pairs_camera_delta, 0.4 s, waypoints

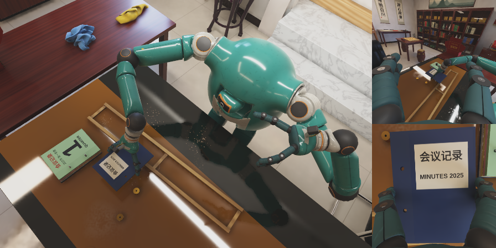R -268 161 1104, -34 72 60, -75 -60 28, 126, tips 0 -84 140, 12 83 141, -12 85 140. L 211 39 724, -100 -5 0, 4 -89 46, 126, tips 0 75 145, 12 -74 147, -12 -74 147. Base. Camera 1904, 9 -50 -86

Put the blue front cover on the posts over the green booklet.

R: position x=-118 y=-29 z=+4 rotation rx=-0.5 ry=+0.9 rz=+1.9 thumb thumb_x=+0 thumb_y=+28 thumb_z=+10 index index_x=+0 index_y=-20 index_z=+7 middle middle_x=+0 middle_y=-23 middle_z=+9 | L: position x=+0 y=+0 z=+0 | base forward=+0 left=+0 turn_left=+0.0
